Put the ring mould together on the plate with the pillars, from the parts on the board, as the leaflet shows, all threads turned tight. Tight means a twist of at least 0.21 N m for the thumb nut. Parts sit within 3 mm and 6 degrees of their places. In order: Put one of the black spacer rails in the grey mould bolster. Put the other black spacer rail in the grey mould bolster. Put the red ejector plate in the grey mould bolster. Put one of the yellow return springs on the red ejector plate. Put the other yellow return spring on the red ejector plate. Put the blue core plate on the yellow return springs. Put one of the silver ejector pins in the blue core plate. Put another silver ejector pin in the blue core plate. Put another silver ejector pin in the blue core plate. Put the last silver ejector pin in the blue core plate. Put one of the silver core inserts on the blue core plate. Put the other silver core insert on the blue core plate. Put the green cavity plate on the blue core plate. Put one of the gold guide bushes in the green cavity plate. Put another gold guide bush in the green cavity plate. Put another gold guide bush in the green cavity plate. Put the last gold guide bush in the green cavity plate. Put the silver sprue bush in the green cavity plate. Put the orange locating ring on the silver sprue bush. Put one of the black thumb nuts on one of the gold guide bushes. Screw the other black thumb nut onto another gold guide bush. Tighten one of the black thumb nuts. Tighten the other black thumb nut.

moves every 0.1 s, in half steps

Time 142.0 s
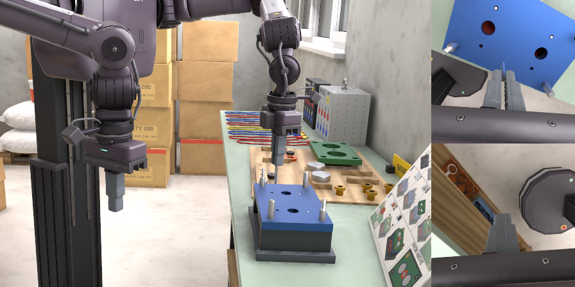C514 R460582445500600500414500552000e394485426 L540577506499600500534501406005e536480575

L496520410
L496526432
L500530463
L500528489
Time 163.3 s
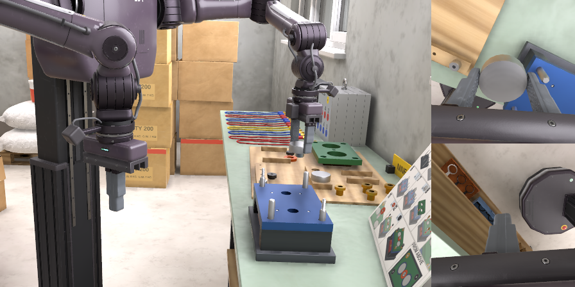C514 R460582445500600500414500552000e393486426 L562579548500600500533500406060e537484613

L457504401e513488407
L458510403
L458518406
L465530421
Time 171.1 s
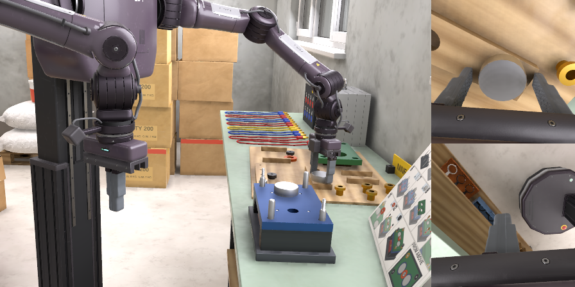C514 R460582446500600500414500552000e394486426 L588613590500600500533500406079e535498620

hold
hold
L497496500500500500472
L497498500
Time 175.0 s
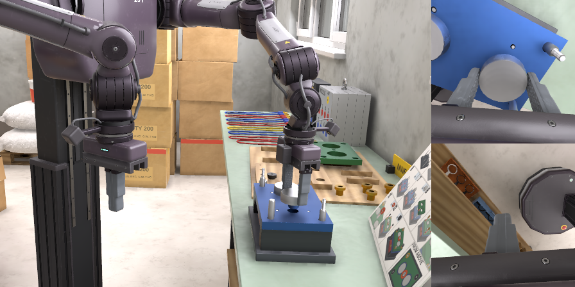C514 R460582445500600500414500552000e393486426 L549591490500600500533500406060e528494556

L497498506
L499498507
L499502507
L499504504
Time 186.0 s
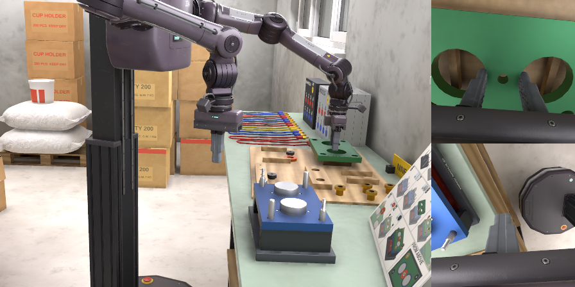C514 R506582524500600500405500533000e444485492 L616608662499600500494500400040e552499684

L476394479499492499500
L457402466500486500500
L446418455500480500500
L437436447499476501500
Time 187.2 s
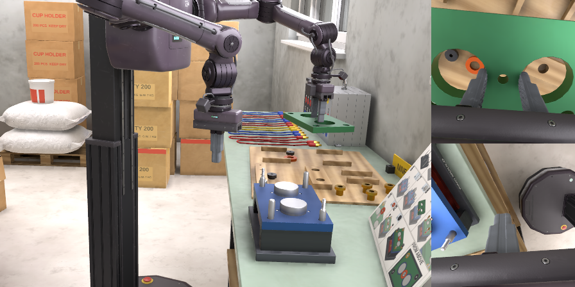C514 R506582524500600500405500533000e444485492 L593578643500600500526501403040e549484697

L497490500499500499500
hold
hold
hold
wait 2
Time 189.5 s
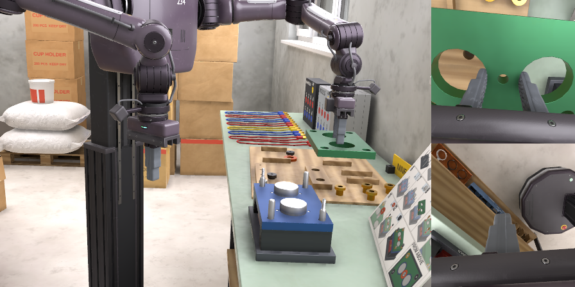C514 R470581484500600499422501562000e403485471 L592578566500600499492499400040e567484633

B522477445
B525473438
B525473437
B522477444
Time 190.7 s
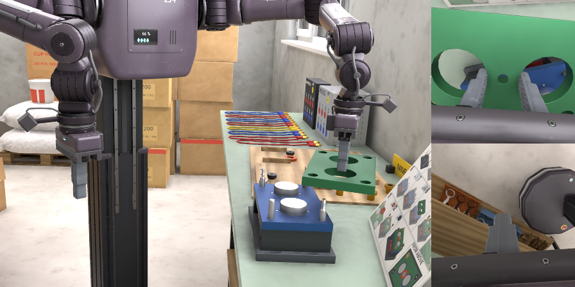C514 R440582458500600500440500580000e371485465 L579578507500600500467500406040e572484577

hold
hold
hold
hold
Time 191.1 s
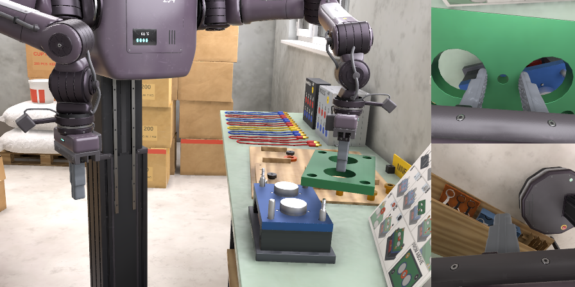C514 R439582458500600500440500580000e370485465 L578578506500600500467500406040e572484577

L466492500500490500500
L432494495500480500500e494490483
L407494492500474500500e491490475
L405492494500472500500e493502476
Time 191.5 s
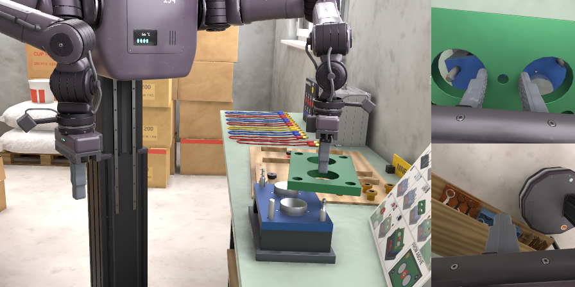C514 R440582458500600500440500580000e370486465 L567579505500600500481500402040e572483575

L414494497499478501500e493508476
L429496498499482501500e491498475
L450494499500486500500e488486472
L467492499500490500500e490492476
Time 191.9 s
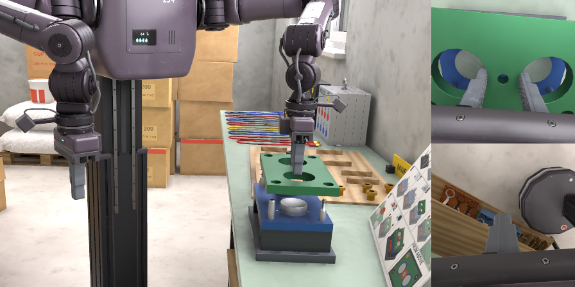C514 R439582458500600500440500580000e370486465 L550580504500600500497500400040e570483571

L483490500e496496490
L493490504e497498494
Le497498494
hold
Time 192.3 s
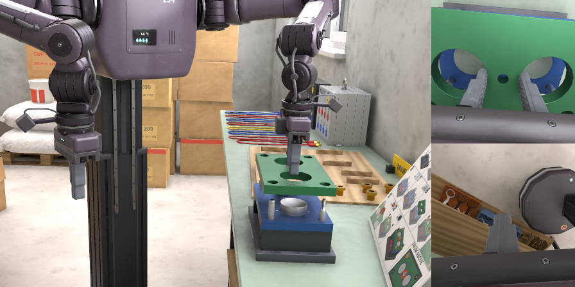C514 R439582458500600500440500580000e370485465 L549580504500600500498500400040e570483570

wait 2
L500490503
hold
L500490503500498500500
hold
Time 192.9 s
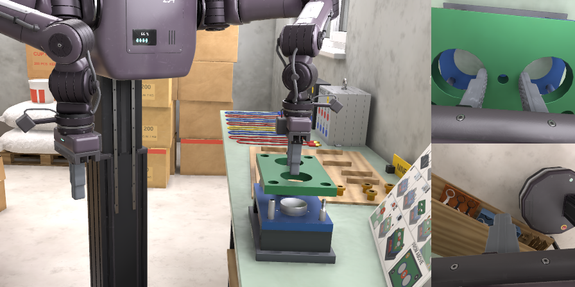C514 R439582458500600500440500580000e370486465 L549580504500600500499500400040e570483570

hold
L499502501
L497514500
L497518503
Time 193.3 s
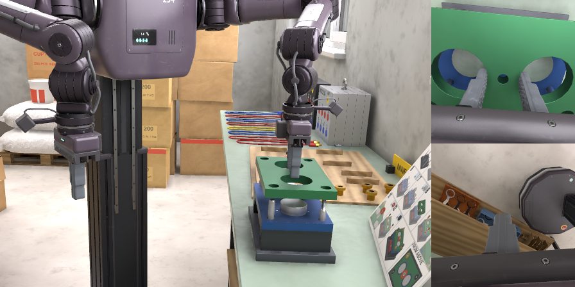C514 R439582458500600500440500580000e370486465 L549581504500600500499500400040e570484569

L497514503
L500512503
Re506500497 L499514504e496508487
Re506500497 L497514503e496508487
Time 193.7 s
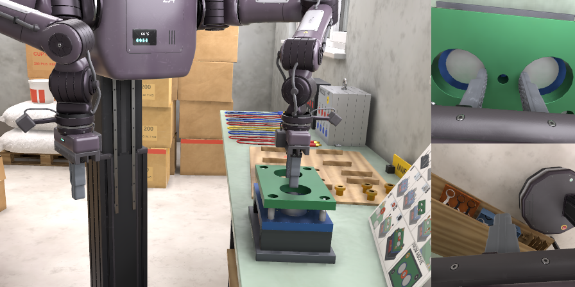C514 R439582458500600500440500580000e370486465 L549588504500600500499500400040e570487568

L497512503e496506490
L500512503e496504490
L500510503
L499502501
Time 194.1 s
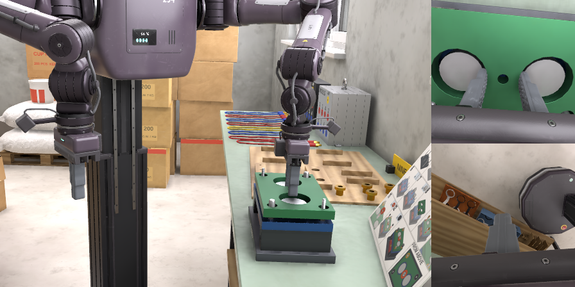C514 R439582458500600500440500580000e370486465 L549592504500600500499500400040e569488567

hold
hold
hold
hold
L499498504500500500510
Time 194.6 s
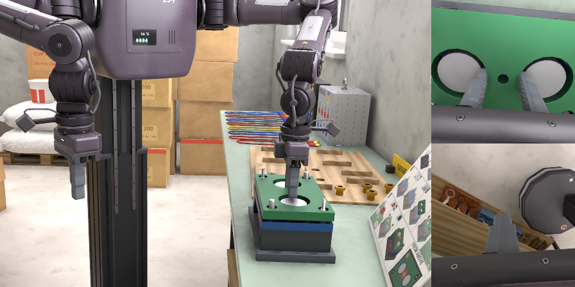C514 R439582458500600500440500580000e370486465 L549593504500600500499500400040e569489566

L499498504500500500508
hold
L499496504
hold
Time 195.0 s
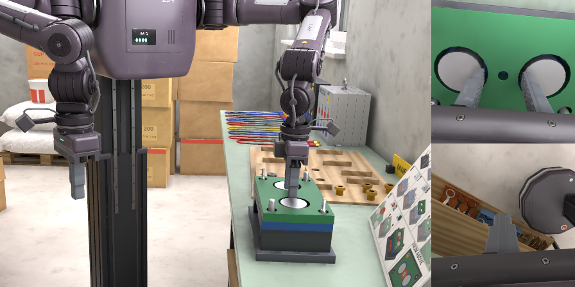C514 R439582458501600500440500580000e370486465 L549593504500600500499500400048e569489566

hold
hold
L500500503
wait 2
L500466503
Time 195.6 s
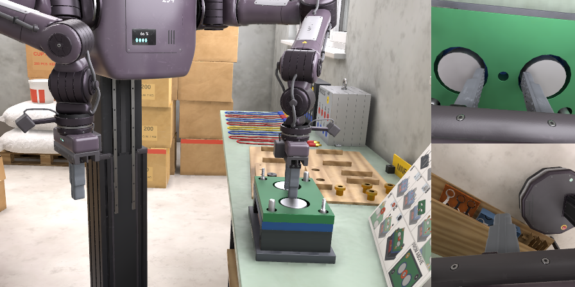C514 R439582458500600500440500580000e370486465 L549593504500600500499500400048e569489566

L501434504
L509428514500498500500
L522440529500496500500
L544462549500490500500
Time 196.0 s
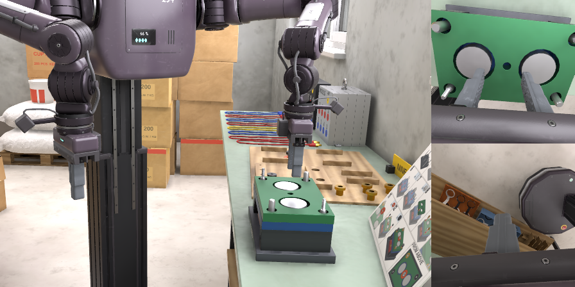C514 R439582458501600500440500580000e370486465 L550581505500600500500500400048e571482572

L563486567500486500500
L573504577500486500500e515498576
L571514576500486500500
L569518576500484500500
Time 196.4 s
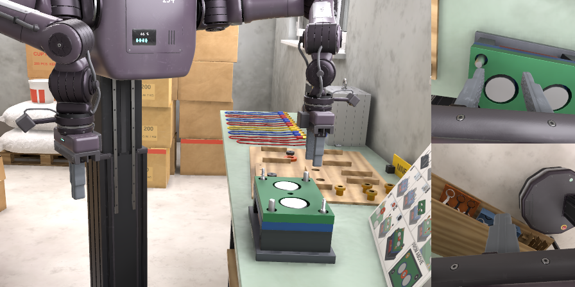C514 R439582458500600500440500580000e370486465 L566579521500600500511500401048e574482590

L567522574500484500500
L569526573500486500500
L569528573500486500500
L567530574500484500500
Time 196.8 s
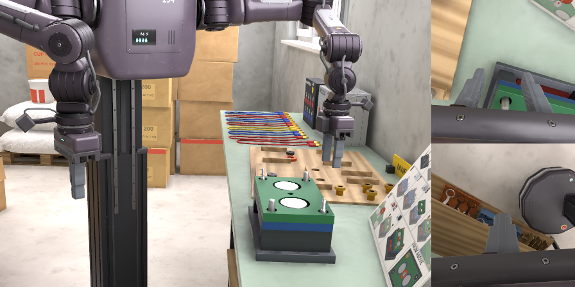C514 R439582458500600500440500580000e370486465 L581585537500600499523500403048e574486605

L567530571501484499500e495508540
L566530570501486499500e495506531
L566530570500486500500e495508528
L564532571500486500500
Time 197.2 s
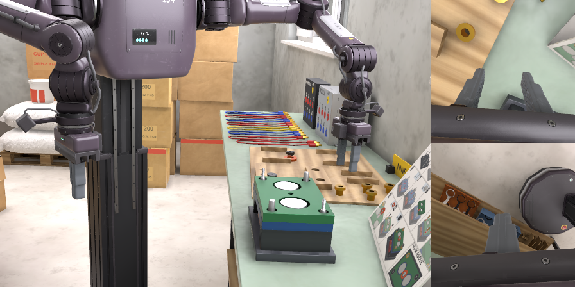C514 R439582458500600500440500580000e371486465 L595591550500600500532500405048e573488614

L566534570499486499500
L564534571499486499500
L563534570501486499500
L556530560501488499500
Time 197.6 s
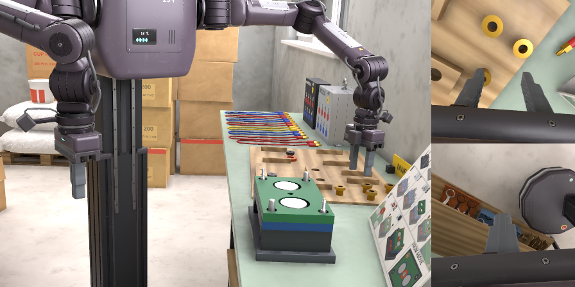C514 R439582458500600500440500580000e371485465 L611600568500600500544500410048e572491618

L546524548500490500500
L534518536500492500500
L521510524500494497500
L507504513
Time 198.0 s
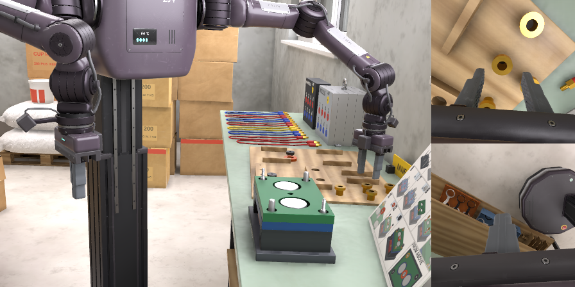C514 R440582458500600500440500580000e371485465 L620605576500600500549500413048e572493616

hold
L497498500500500500500
hold
hold
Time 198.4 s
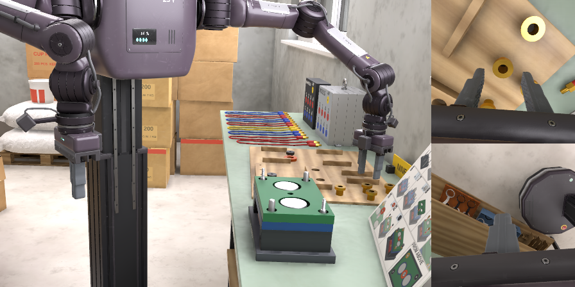C514 R439582458500600500440500580000e371485465 L620605576500600500549500413048e572493616

hold
hold
L497496500
L496496499
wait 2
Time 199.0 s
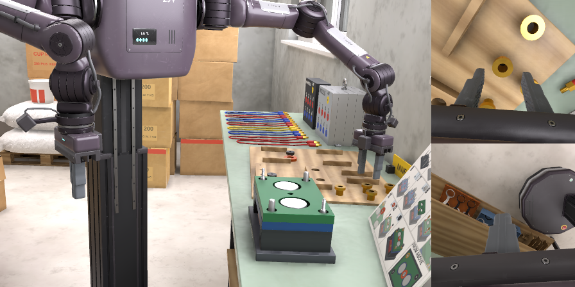C514 R439582458500600500440500580000e371485465 L620605576500600500549500413048e572493616

hold
L499498501500500500496
hold
L496510501
L496532501
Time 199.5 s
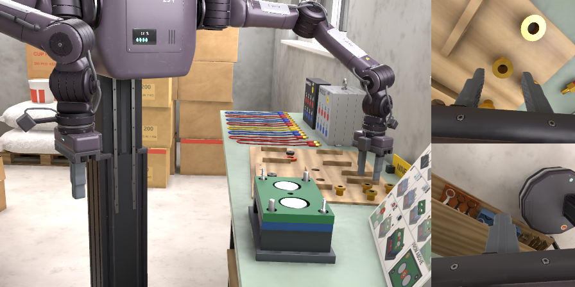C514 R439582458500600500440500580000e371485465 L620607576500600500549500413046e572493616

L497540503
L499532501
L497518500
L497506500
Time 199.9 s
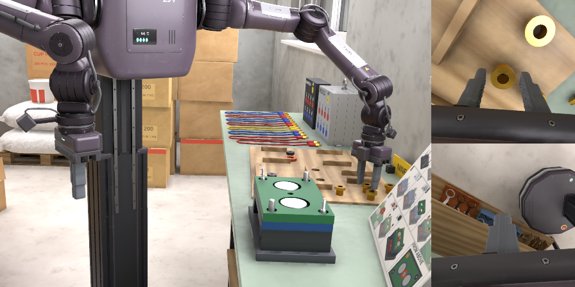C514 R440582458500600500440500580000e371485465 L620613576500600500549500413044e573496612

hold
hold
L499498501500500500478
hold
hold
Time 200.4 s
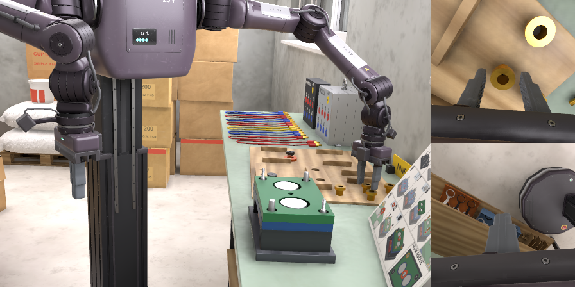C514 R439582458500600500440500580000e371485465 L620614576500600500549500413044e573496612

hold
hold
hold
hold
hold
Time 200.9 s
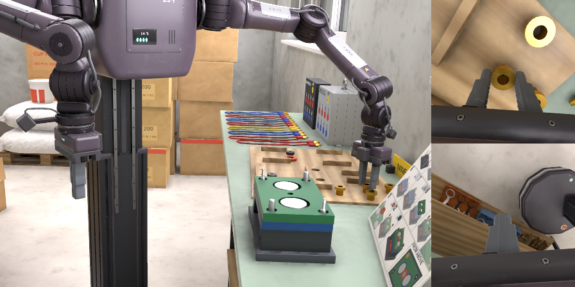C514 R439582458500600500440500580000e371485465 L620614576500600500549500413031e573496612

L497460500
L496422499
L486408492
L474412478
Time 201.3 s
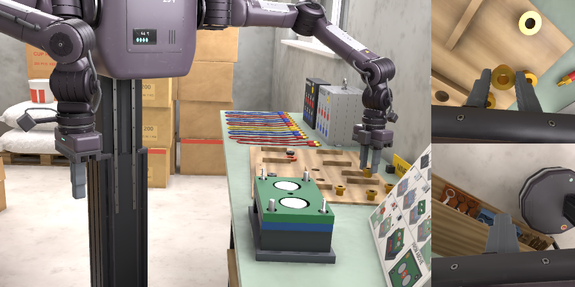C514 R440582458500600500440500580000e371485465 L619601575500600500549500413031e572492619

L451424447
L430438420
L420454407
L414464405
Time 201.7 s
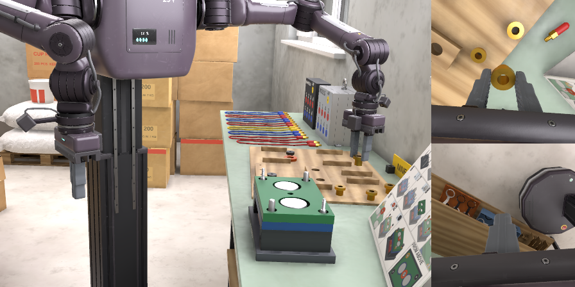C514 R439582458500600500440500580000e371485465 L604586558500600500549500413031e571489619

L413472403e514486446
L413478403e516484435
L413480403e513488423
L411484402e510492412
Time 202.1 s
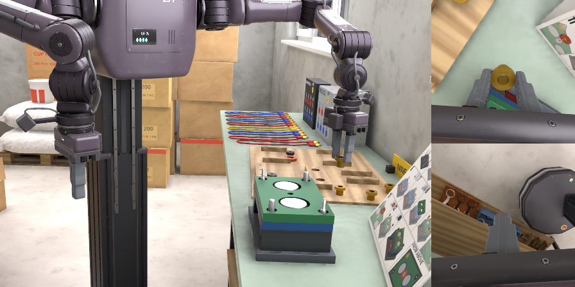C514 R439582458500600500440500580000e371485465 L587582539500600500549500413031e574486606

L411486402e506494408
L411486402e500496405
L413490403e492498397
L414490402e483486391
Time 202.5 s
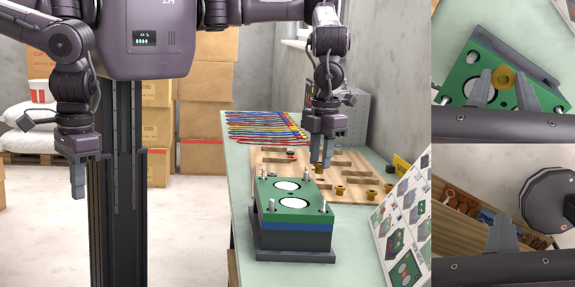C514 R439582458500600500440500580000e370486465 L566580514500600500550500413031e574485586

L414490402e472482386
L413492403e464490389
L416496406e455496394
L420496410e447488400
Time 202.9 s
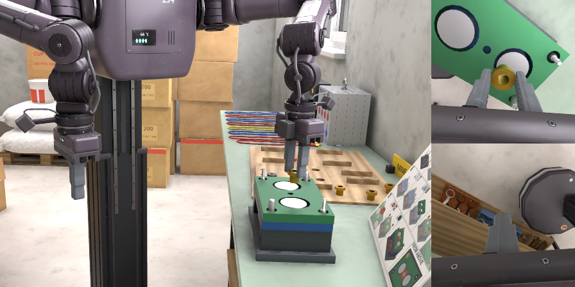C514 R439582458500600500440500580000e370486465 L549579495500600501550500413031e567483562

L433496423
L446496438
L460498458
L474498475
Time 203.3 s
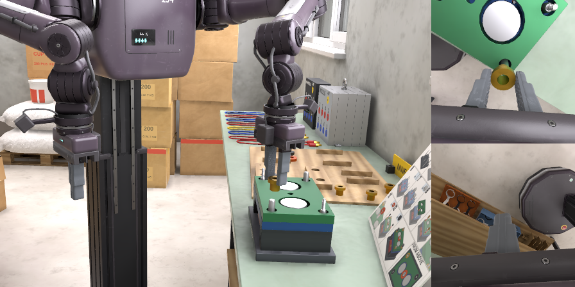C514 R439582458501600500440500580000e370486465 L536578480500600501549500413031e556482547

L489498489
hold
hold
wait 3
L503500506
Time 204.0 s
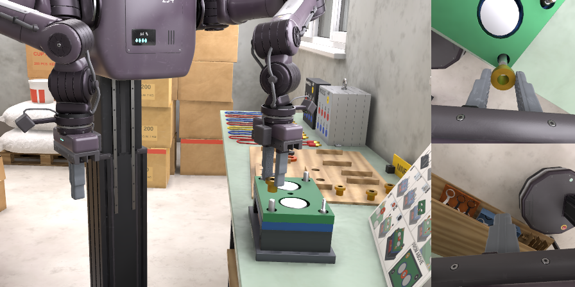C514 R439582458501600500440500580000e370486465 L535578479500600500549500413031e555483545

hold
hold
hold
L500510506
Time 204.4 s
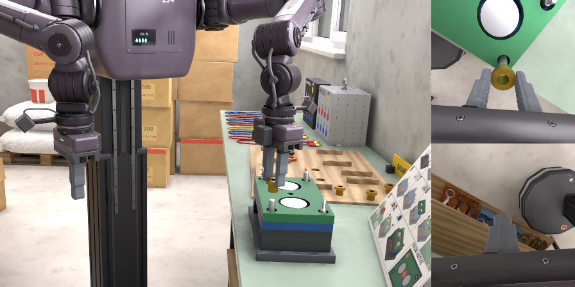C514 R439582458500600500440500580000e370486465 L535579479500600500549500413031e555483546

L500522506
L501528504
L500526503
L500524503
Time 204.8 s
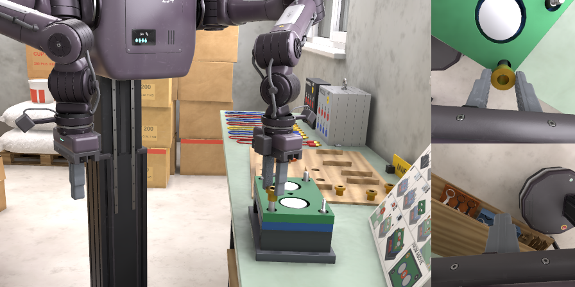C514 R439582458501600500440500580000e370486465 L535584479500600500549500413031e555486545

L501524504
L501524504
L501524504
L501524504
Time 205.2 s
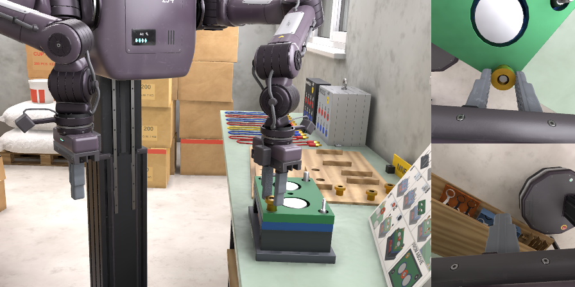C514 R439582458501600500440500580000e370486465 L535590479500600500549500413031e554489544

L500522506
L500512506
L500504506
hold
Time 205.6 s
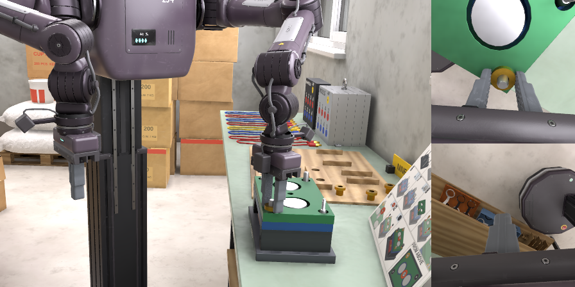C514 R439582458501600500440500580000e370486465 L535593479500600500549500413031e554491544

hold
L500498506500500500513
hold
hold
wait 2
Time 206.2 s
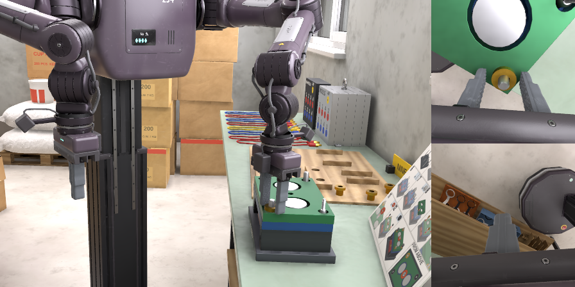C514 R439582458500600500440500580000e370486465 L535593479500600500549500413044e554491544

hold
hold
hold
hold
L500464503e501476499
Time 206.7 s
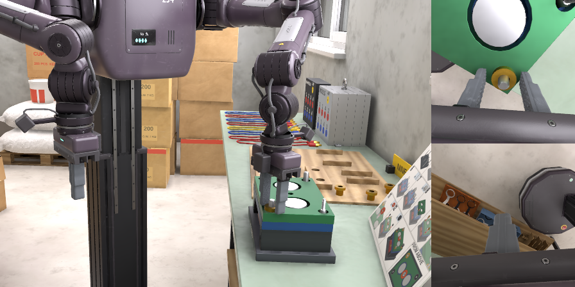C514 R439582458501600500440500580000e370486465 L535593479500600500549500413044e554491544

L503432506500500500504e507458507
L514424517500498500500e516454521
L530436535500494500500e526468534
L560456559500488500500e543480559
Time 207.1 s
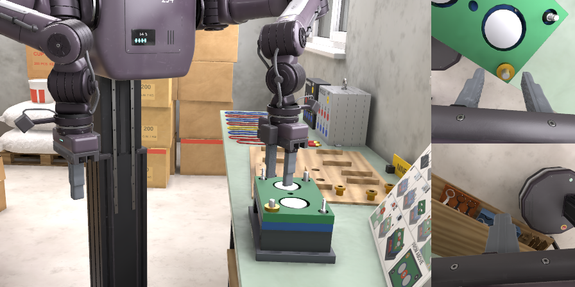C514 R439582458501600500440500580000e370486465 L540577484500600500552499415048e558482549

L584480580500484500500e552488579
L593500594500482500500e549496587
L593506594500482500500e542500589
L591516592500482500500e533508586
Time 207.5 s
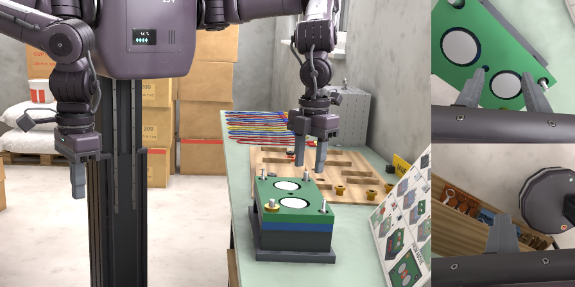C514 R439582458500600500440500580000e371486465 L560578503500600500563499423048e570480569

L590520591500482500500e526508585
L590522591500482500500
L591524590500482500500
L591528590500482500500
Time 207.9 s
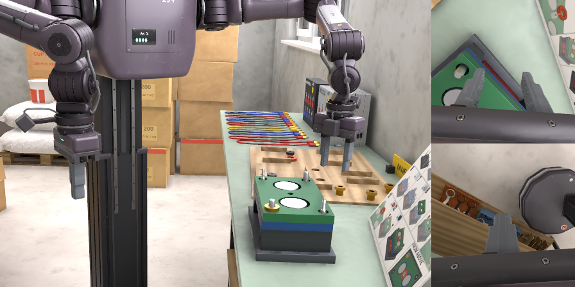C514 R439582458501600500440500580000e370486465 L580583522500600499573500432048e574483589

L591530590500482500500
L590530591500482500500e501510554
L589530590501482499500
L589530587501482499500
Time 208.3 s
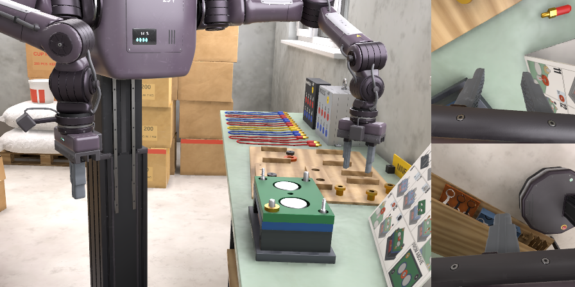C514 R439582458500600500440500580000e371485465 L601590542500600500582500443048e575486602

L587532588500482500500
L589532587500482500500
L587534588501482499500
L584534585500482497500
